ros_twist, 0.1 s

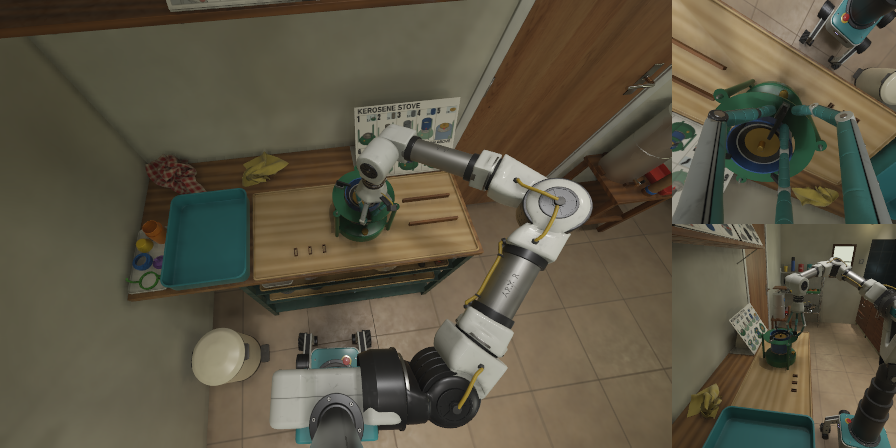R 518 -126 218, 4 -3 -100, -8 100 -3, 27, tips 0 -21 200, 17 10 200, -16 10 199. Base. Camera 79 -9 1044, 44 -1 -90, -3 -100 0

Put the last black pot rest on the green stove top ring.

twist: {linear: {x: 0.001, y: 0.002, z: 0.004}, angular: {x: 0.00, y: 0.00, z: 0.00}}
gripper: {position: 0.030}
thumb: {thumb_x: 0.000, thumb_y: -0.015, thumb_z: -0.002}
index: {index_x: 0.021, index_y: 0.008, index_z: -0.002}
middle: {middle_x: -0.018, middle_y: 0.010, middle_z: 0.000}
cmd_vel: {linear: {x: 0.000, y: 0.000}, angular: {z: 0.00}}
